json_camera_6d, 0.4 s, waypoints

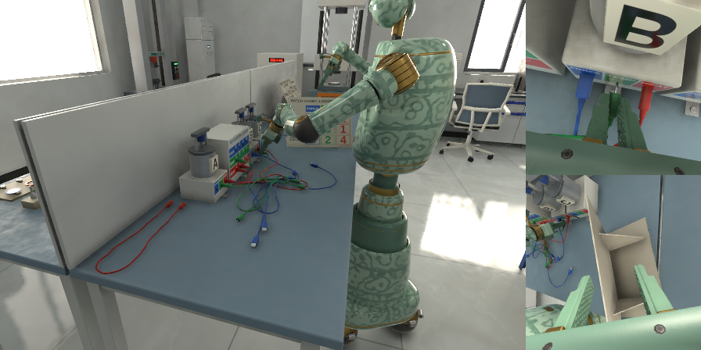R 331 -518 1657, -51 86 -9, 0 10 99, 50. L -6 -109 1367, -47 73 49, 31 -38 87, 12. Base. Camera 499, 1 -92 -40
{"right": {"position": [0.331, -0.518, 1.657], "rotation": [-0.861, -0.505, 0.056, 0.004, 0.103, 0.995], "gripper": 0.050}, "left": {"position": [-0.006, -0.109, 1.367], "rotation": [-0.825, -0.563, 0.046, 0.309, -0.383, 0.871], "gripper": 0.012}, "base": [0.000, 0.000, 0.000]}

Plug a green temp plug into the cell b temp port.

{"right": {"position": [0.331, -0.518, 1.658], "rotation": [-0.861, -0.505, 0.056, 0.004, 0.103, 0.995], "gripper": 0.050}, "left": {"position": [-0.010, -0.110, 1.369], "rotation": [-0.825, -0.563, 0.046, 0.309, -0.383, 0.870], "gripper": 0.000}, "base": [0.000, 0.000, 0.000]}
